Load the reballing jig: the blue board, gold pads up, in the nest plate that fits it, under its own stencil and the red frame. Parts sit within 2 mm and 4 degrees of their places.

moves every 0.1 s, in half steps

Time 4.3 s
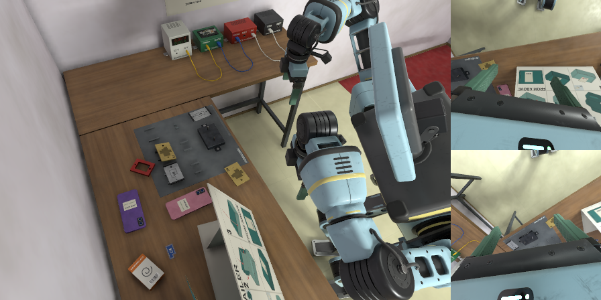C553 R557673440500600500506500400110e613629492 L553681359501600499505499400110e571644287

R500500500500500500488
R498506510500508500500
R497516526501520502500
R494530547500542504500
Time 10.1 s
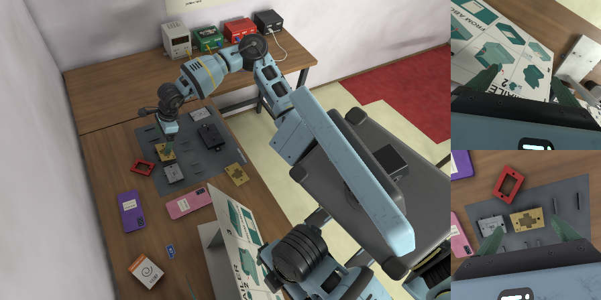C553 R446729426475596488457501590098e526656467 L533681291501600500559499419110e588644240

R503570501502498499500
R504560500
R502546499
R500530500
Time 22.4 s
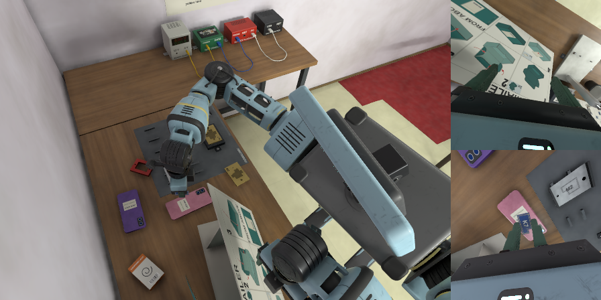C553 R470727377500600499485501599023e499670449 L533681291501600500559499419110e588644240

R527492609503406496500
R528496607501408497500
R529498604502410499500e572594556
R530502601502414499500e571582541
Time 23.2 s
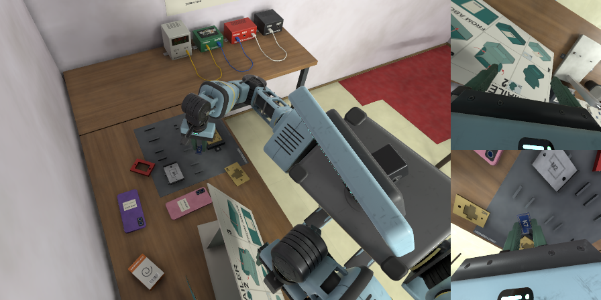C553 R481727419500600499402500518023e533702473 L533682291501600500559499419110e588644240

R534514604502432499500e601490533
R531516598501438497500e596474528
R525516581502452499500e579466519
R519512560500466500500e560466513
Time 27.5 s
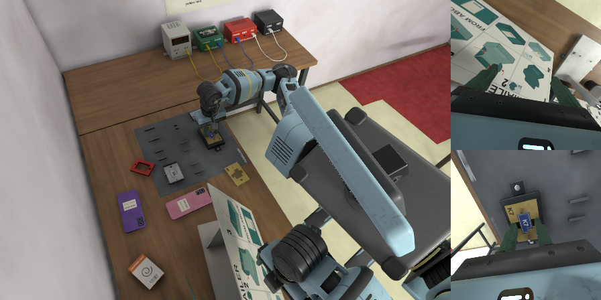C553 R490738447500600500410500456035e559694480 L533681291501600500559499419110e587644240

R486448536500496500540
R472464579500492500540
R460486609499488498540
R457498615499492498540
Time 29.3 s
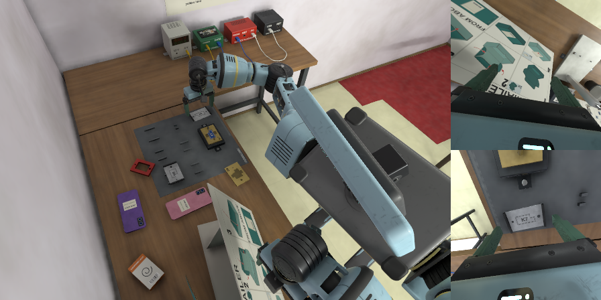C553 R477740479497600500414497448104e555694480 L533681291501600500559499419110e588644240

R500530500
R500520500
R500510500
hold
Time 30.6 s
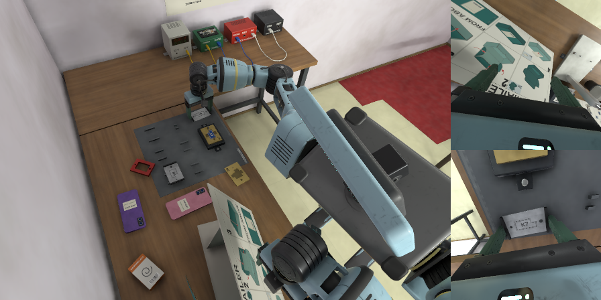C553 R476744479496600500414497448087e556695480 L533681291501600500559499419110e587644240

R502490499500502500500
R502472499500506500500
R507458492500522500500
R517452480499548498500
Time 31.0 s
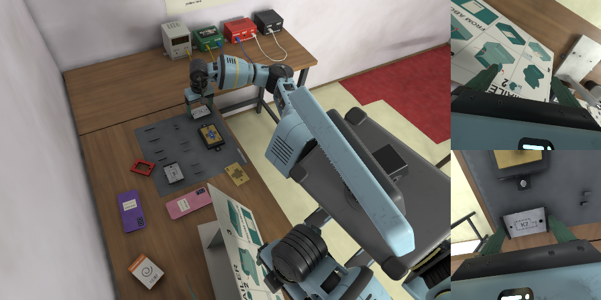C553 R477739478496600500411497455087e556694480 L533681291501600500559499419110e587644240

R527454469499570498500
R538460459499584498500
R542468455499592498500
R543478452499594498500e529492504
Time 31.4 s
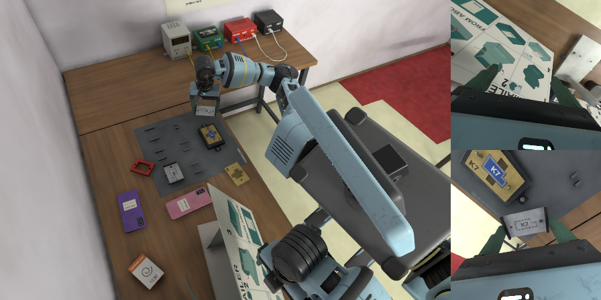C553 R484731471498600500400498505087e560694480 L533681291501600500559499419110e587644240

R543488447499592498500e535474503
R541498444499592498500e532482502
R536508442500586500500e520498499
R529514446500570500500e515508499
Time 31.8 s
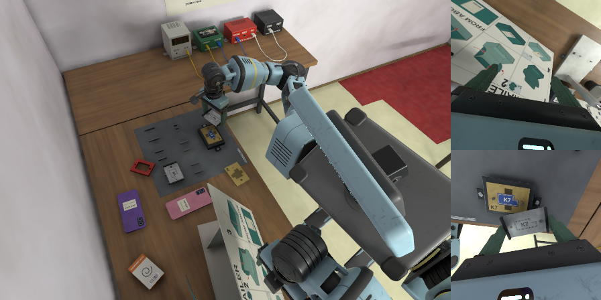C553 R494730458500600501432499573087e567691480 L533682291501600500559499419110e587644240

R522514454500552500500e506502499
R514512466499536498500
R509508478499520498500
hold
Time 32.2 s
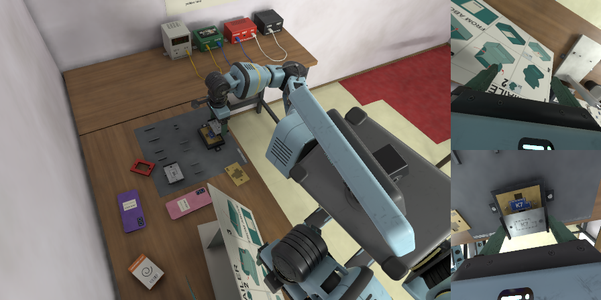C553 R498732450501600500455500590087e567692480 L533681291501600500559499419110e587644240

hold
hold
hold
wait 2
R482504491
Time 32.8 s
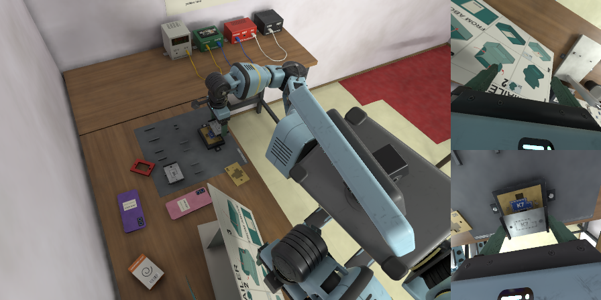C553 R498732450501600500456500590087e567692480 L533681291501600500559499419110e588644240

R467506483501500502500
R464506482
R471506486
R483510493
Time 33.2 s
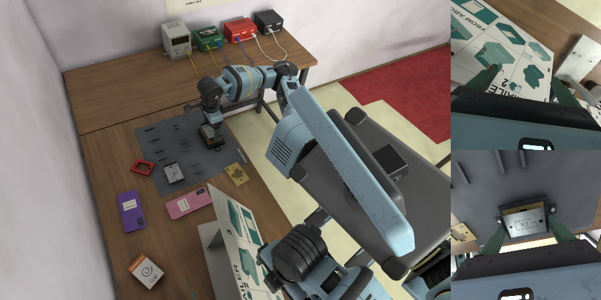C553 R491734446500600500456500590087e559691480 L533681291501600500559499419110e588644240

R495514498
R500516500
R502518499
R500516500
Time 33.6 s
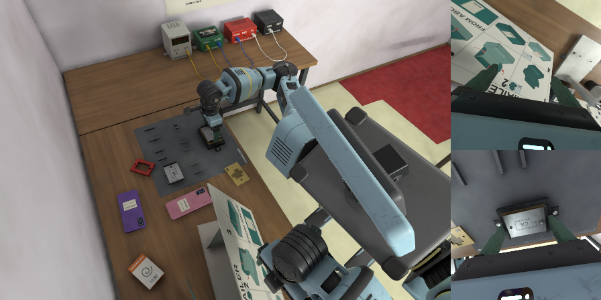C553 R491737446500600500456500590087e559692480 L533681291501600500559499419110e588644240

R500510500
R500506500
hold
hold
hold
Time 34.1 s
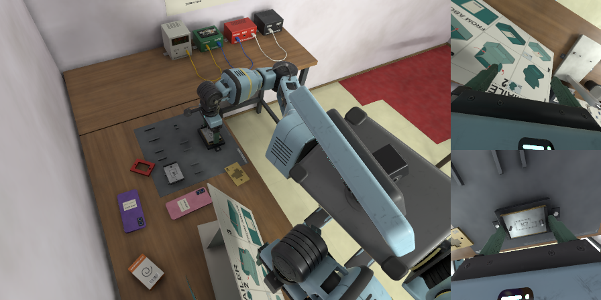C553 R490739446500600500456500590087e560692480 L533681291501600500559499419110e588644240

R500500500500500500512
hold
hold
hold
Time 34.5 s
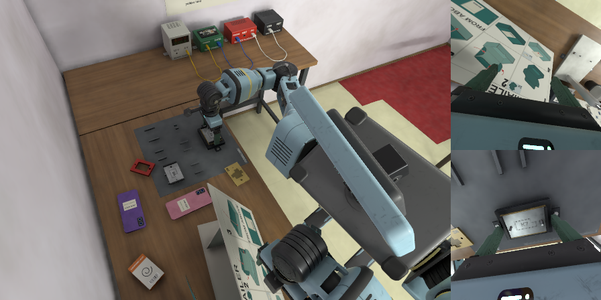C553 R490739446500600500456500590099e560692480 L533681291501600500559499419110e588644240

R496484497
R491456495
R473448486500502500473
R449464474500504500500
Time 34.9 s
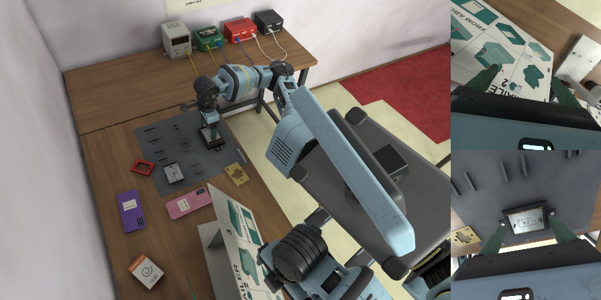C553 R486730444500600500457500590082e555691480 L533681291501600500559499419110e587644240

R424484459500512500500
R409496447500526500500
R399502441501536502500
R396504440501542502500
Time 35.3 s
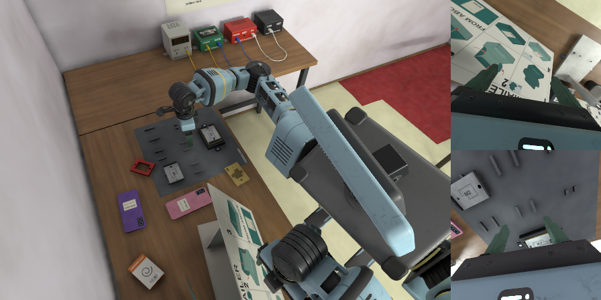C553 R466729432500600500476500597072e533688475 L533681291501600500559499419110e588644240

R396504438501548502500
R395506436501550502500
R395506436501548502500
R398504439501544502500
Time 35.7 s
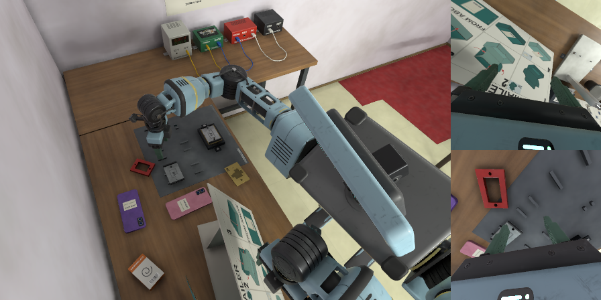C553 R444730418501600500512500599072e510683462 L533681291501600500559499419110e588644240

R407504443501538502500
R421504452499528503500
R441502467500518504500
R463500480501512502500
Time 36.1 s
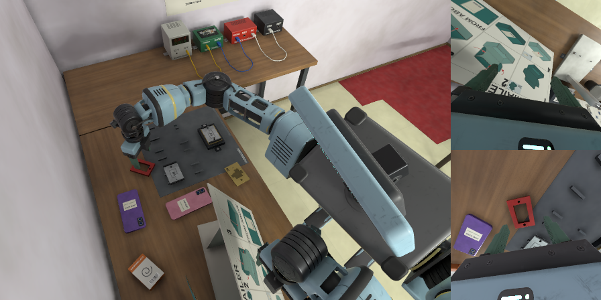C553 R428731409500600500531500595072e496680448 L533682291501600500559499419110e588644240

R479500490501506502500
R489500496
hold
hold
hold
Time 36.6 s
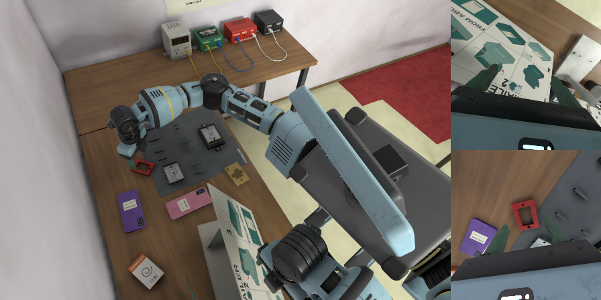C553 R426731408500600500533500595072e494679445 L533681291501600500559499419110e588644240

hold
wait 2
R502530499
R504556500
R504556500
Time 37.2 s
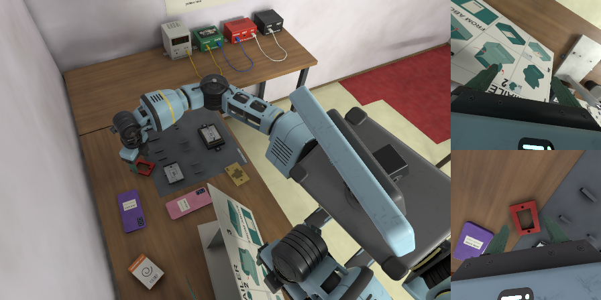C553 R427738408500600500533500595072e495680445 L533682291501600500559499419110e588644240

R502540499
R500528500500498500500
R500518500
R500510500
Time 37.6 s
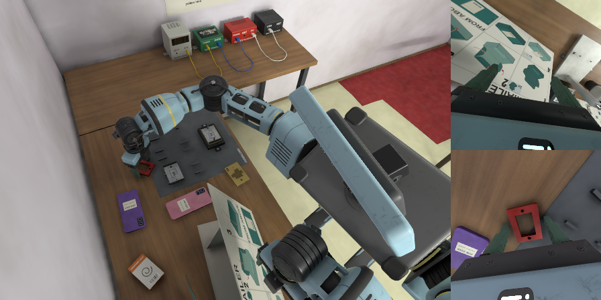C553 R427744408500600500532500595072e494682445 L533681291501600500559499419110e588644240

hold
hold
hold
R500500500500500500477
hold
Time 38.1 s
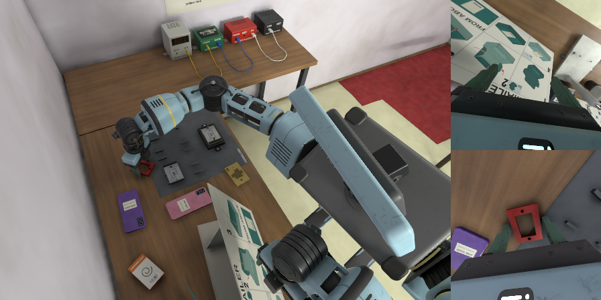C553 R427744408500600500532500595065e494682445 L533681291501600500559499419110e588644240

hold
hold
R500490500
R500474500500496500493
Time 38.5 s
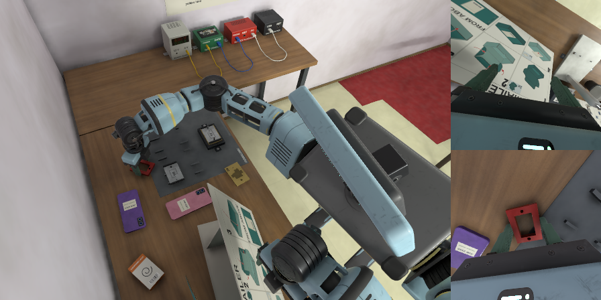C553 R427742408500600500531500595055e494681445 L533682291501600500559499419110e588644240

R509462509499482498504
R523456524499462498500
R543460541499442498500
R563464551499424498500
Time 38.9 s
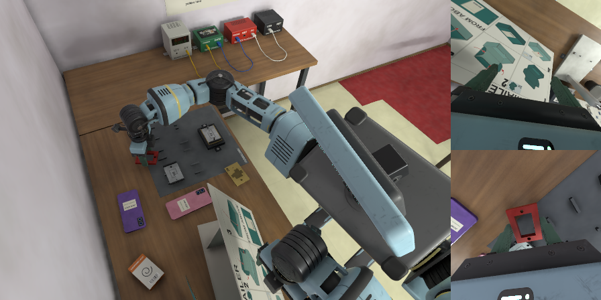C553 R434734414500600500497500600055e499680451 L533682291501600500559499419110e588644240

R574472555499414498500
R576480554499410498500
R575486552499410498500
R574488550499410498500e570524550
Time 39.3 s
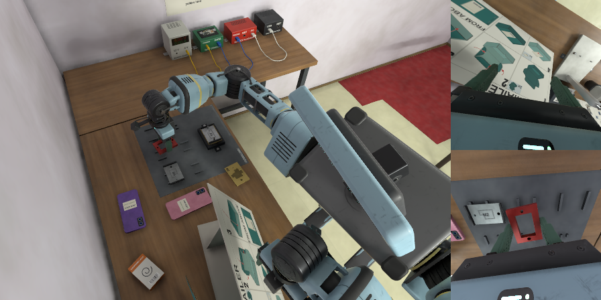C553 R450729426499600500435499576055e514685465 L533681291501600500559499419110e588644240

R576492549498410496500e571520545
R577498551498410496500
R579500552499410498500
R582502553499410498500
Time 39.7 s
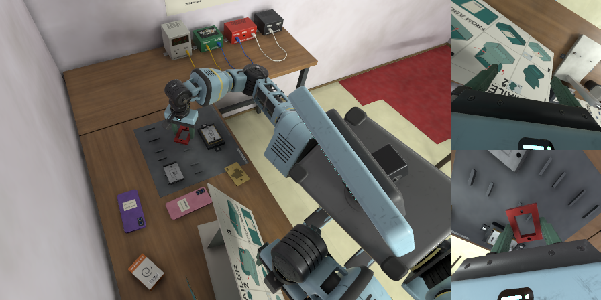C553 R465729436499600500403499526055e531691474 L533681291501600500559499419110e588644240

R583506550501416497500e588510528
R579508546501426497500e588496524
R568508542499440498500e580498516
R555510535499456498500
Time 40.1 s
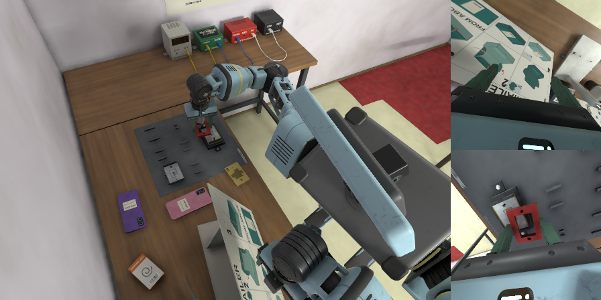C553 R483731448499600500406499467055e550692479 L533682291501600500559499419110e588644240

R541508524499470498500
R525504514499482498500
R513502509500492500500
R506502504
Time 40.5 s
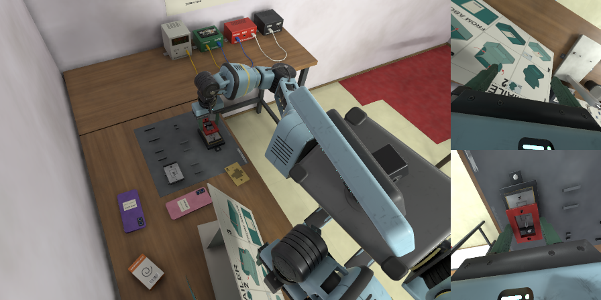C553 R488732451500600500410500456055e558694480 L533681291501600500559499419110e588644240

hold
hold
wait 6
R507506483496500497500
R513512471496500496500
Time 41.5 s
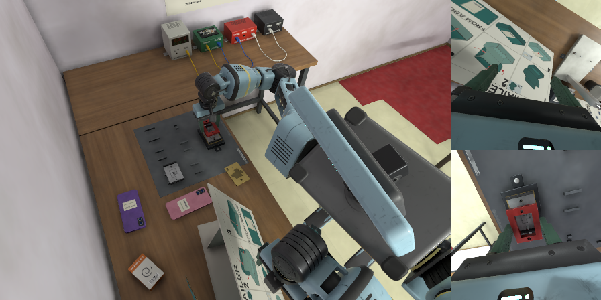C553 R489733448501600498410500456055e558694480 L533681291501600500559499419110e587644240

R509514478
R503516492
R502516499
R498516501498500501500
